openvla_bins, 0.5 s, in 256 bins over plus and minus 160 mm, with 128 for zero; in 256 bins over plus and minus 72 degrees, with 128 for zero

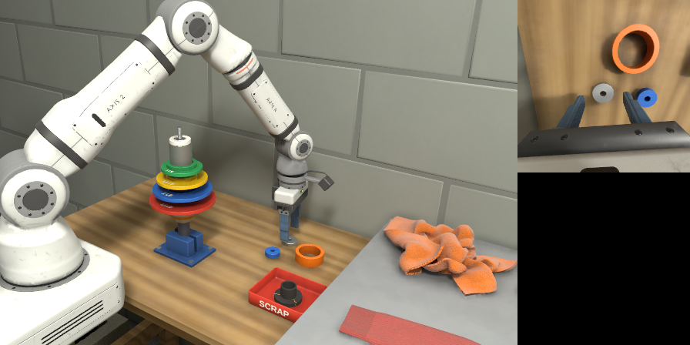R 76 139 1244, -2 92 39, -41 34 -85, 62. Camera 643, 2 -92 -38

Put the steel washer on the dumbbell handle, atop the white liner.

128 143 134 128 128 128 52
